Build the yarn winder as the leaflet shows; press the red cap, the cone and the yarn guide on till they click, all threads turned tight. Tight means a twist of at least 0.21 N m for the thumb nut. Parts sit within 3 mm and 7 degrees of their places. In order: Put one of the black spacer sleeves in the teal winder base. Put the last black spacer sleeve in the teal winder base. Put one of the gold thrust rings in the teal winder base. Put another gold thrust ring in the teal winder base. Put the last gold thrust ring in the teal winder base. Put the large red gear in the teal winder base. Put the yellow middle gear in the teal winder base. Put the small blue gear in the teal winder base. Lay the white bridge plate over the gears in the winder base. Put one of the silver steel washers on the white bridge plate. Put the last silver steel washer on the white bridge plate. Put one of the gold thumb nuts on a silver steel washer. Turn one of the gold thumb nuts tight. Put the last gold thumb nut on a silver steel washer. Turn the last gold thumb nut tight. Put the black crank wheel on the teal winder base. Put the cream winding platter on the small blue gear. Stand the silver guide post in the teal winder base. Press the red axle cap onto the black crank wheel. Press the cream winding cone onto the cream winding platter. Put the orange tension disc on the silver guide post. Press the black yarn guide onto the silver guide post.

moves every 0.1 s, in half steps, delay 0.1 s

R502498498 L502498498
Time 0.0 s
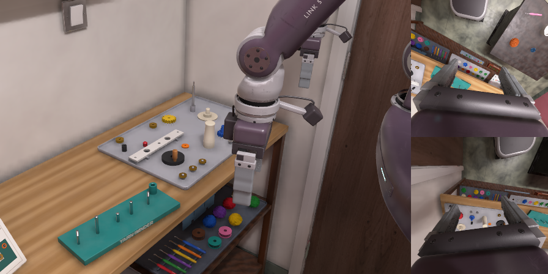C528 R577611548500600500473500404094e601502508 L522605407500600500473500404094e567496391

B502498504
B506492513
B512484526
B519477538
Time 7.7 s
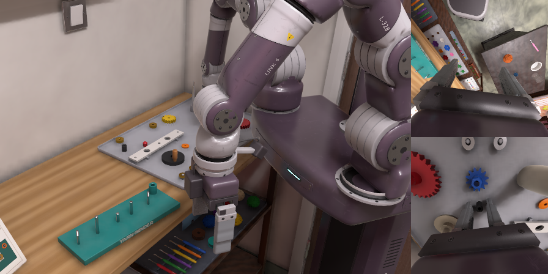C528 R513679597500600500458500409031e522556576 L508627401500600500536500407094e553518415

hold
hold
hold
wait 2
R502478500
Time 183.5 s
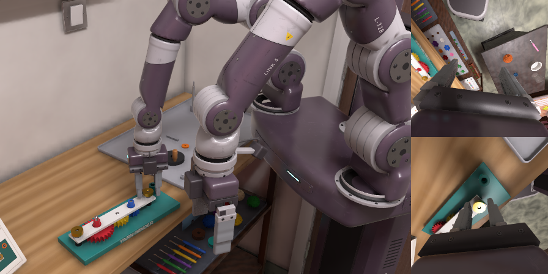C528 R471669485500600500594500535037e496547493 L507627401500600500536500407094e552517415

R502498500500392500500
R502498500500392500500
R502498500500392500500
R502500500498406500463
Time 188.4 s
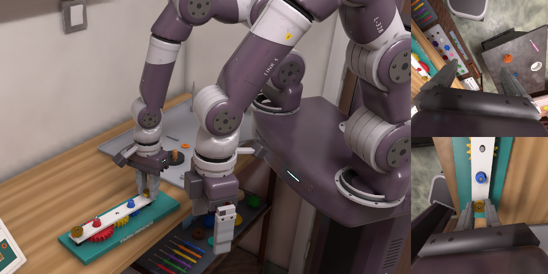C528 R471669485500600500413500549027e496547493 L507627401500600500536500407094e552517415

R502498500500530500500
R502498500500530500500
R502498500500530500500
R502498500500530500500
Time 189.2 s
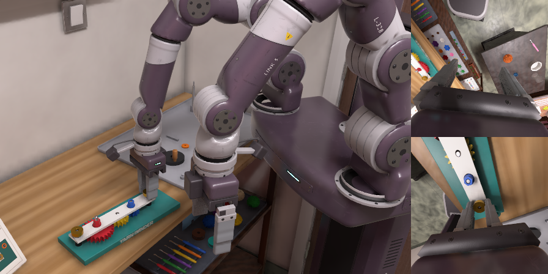C528 R471669485500600500440500580027e496547493 L507627401500600500536500407094e552517415

R502498500500500500510
hold
hold
hold
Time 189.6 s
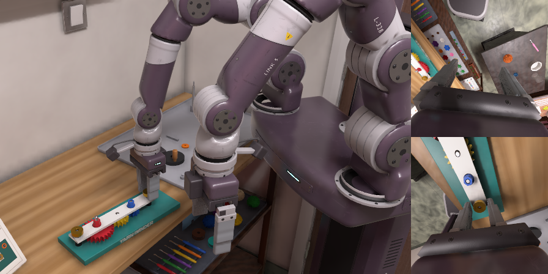C528 R471669485500600500440500580037e496547493 L507627401500600500536500407094e552517415

R502496500
R503482505
R505466515
R511462549500494500500
R519468583500488500540
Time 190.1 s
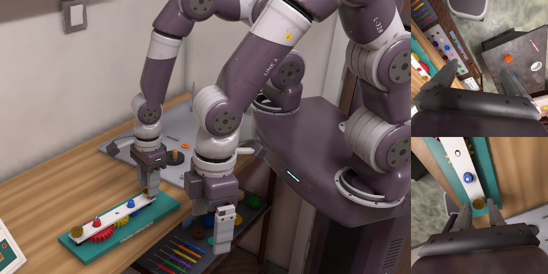C528 R471667486500600500440500580037e498544495 L507627401500600500536500407094e552517415

R523480602500484500540
R523490610500482500532
R525496615502482500500
R527498615502482498500
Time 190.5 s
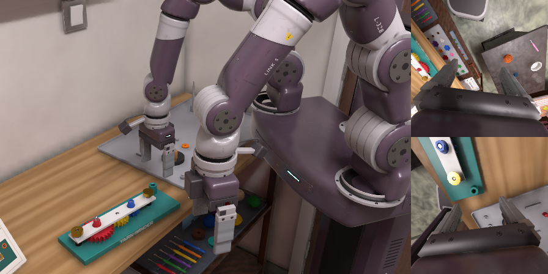C528 R475661507499600499431501573086e501539509 L508627401500600500536500407094e552517415

R525500613502482498500
R525504613502482500500
R524508607502482500500
R521514594504486501500
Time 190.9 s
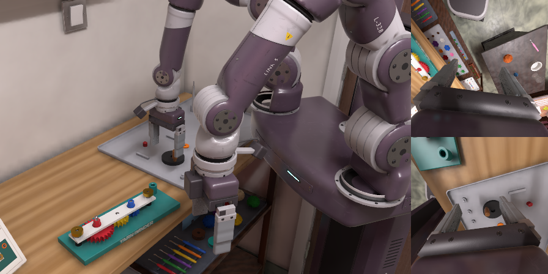C528 R480661531500600498422501563086e503538526 L507627401500600500536500407094e552517415

R516518566504490499500
R511520539
R505512517
hold
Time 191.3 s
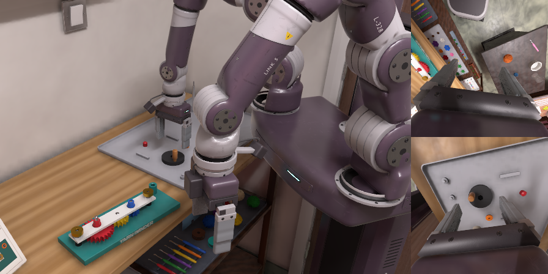C528 R483665546500600499418501557086e503542536 L507627401500600500536500407094e552517415

hold
hold
R502522500
R502544500
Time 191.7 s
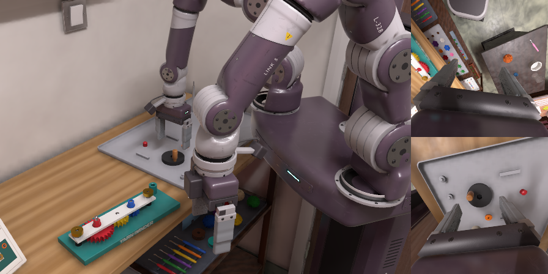C528 R484666547500600500418500557086e503542537 L507627401500600500536500407094e552517415

R502556498
R502554500
R502538500
R502520498
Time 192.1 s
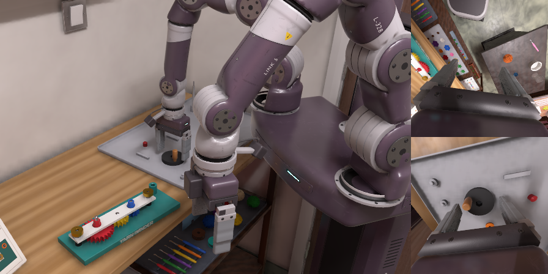C528 R483675547501600500418500557086e498552539 L507627401500600500536500407094e552517415

R502508498
R502500498500500502500
hold
hold
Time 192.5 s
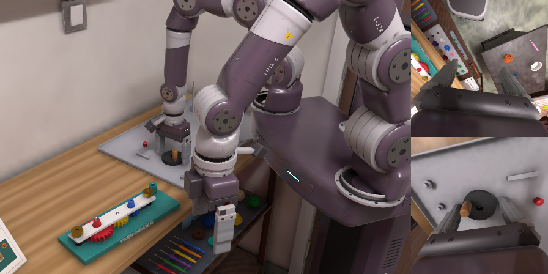C528 R484680547500600500418500557086e496555540 L507627401500600500536500407094e552517415

hold
R502498500500500500472
hold
hold
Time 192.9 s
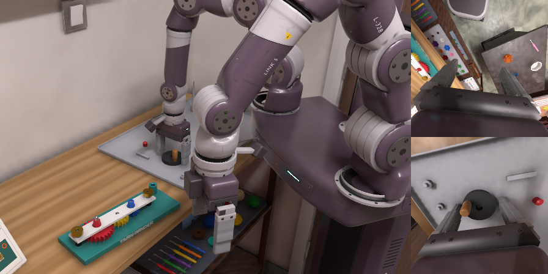C528 R483680547500600500418500557071e497554540 L507627401500600500536500407094e552517415

hold
R502498498
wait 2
R499480494
R495464483
R483456452500492500500
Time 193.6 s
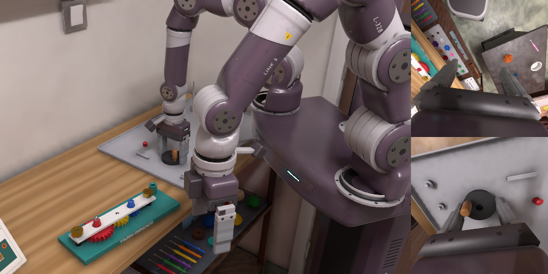C528 R483680547500600500418500557070e497553539 L507627401500600500536500407094e552517415

R470456423500486500500
R461460405500482500500
R457466398498480500500
R457472394498480500500
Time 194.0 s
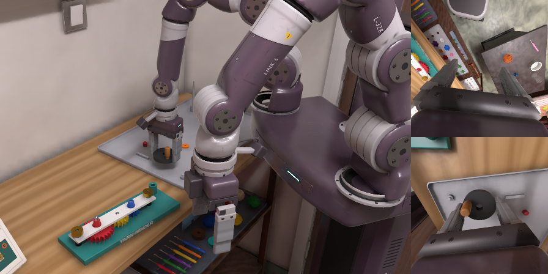C528 R477670532500600501413499549070e497546526 L507627401500600500536500407094e552517415

R457474394498480502500
R457476394498480502500
R455476394498480500500
R455478394498480500500
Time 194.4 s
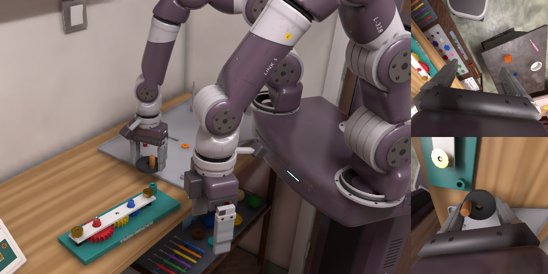C528 R467664509499600501407499536070e496543510 L507627401500600500536500407094e552517415

R456478392498480500500
R456478392498478500500
R455480394496478501500
R455482394496480501500
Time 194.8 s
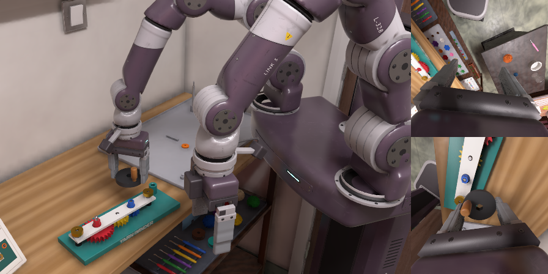C528 R457659486500600502402500521070e494544496 L507627401500600500536500407094e552517415

R455488394498480502500
R458500400500480502500
R462512411498484502500
R475520440498490500500
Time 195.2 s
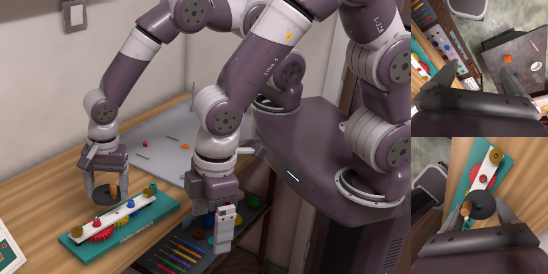C528 R449657466500600501400500507070e492551484 L507627401500600500536500407094e552517415

R489524471
R496516491
hold
hold
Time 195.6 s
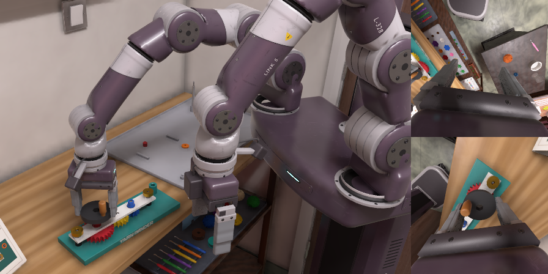C528 R444662455500600501400500501070e490558479 L507627401500600500536500407094e552517415

hold
hold
hold
R502498502
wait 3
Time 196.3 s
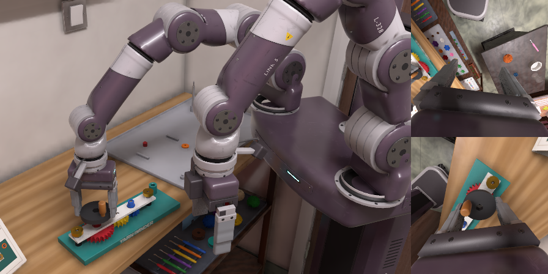C528 R444662455500600500400500501070e490558479 L507627401500600500536500407094e552517415

R502498502
R502500502
R500502502500498502500
R500506502
R502508500
R502508500
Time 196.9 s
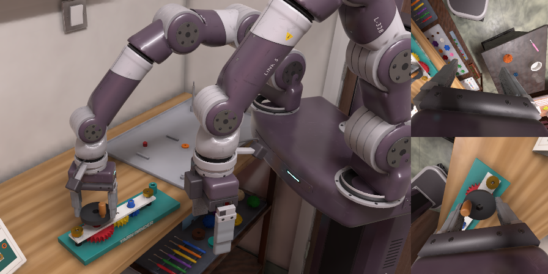C528 R444663456499600500400499500070e489559479 L507627401500600500536500407094e552517415

R502508500
R502510502
R502510502
R502508500
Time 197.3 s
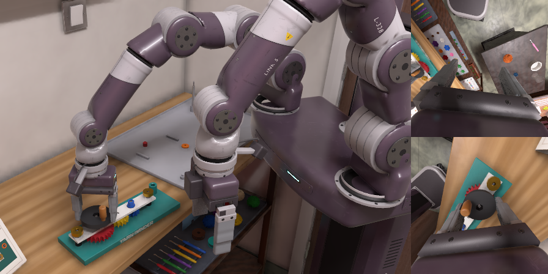C528 R444665456499600500400499500070e489560479 L507627401500600500536500407094e552517415

R502508500
R502512500
R502518500
R502498500
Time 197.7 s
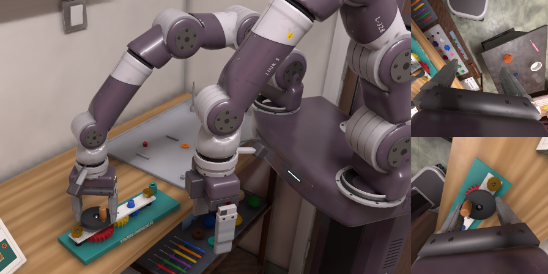C528 R444666456499600500400499500070e488561479 L508627401500600500536500407094e552517415

R500490500
hold
hold
hold
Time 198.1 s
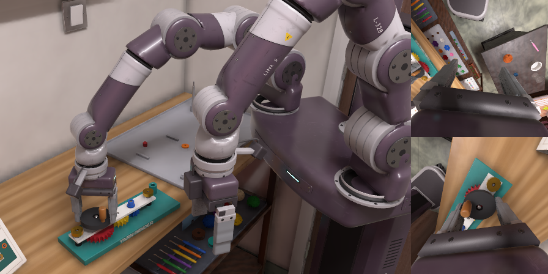C528 R444666455499600500400499500070e489561479 L507627401500600500536500407094e552517415

hold
R502490500
R502480502
R502478502
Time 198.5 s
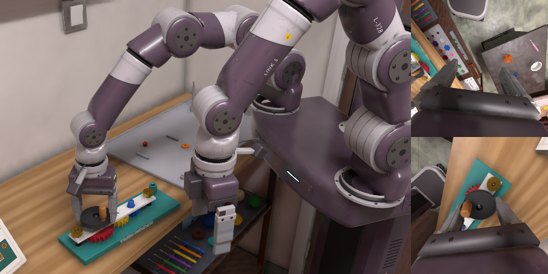C528 R444666455499600500400499500070e489561479 L507627401500600500536500407094e552517415

R502480500
hold
hold
hold
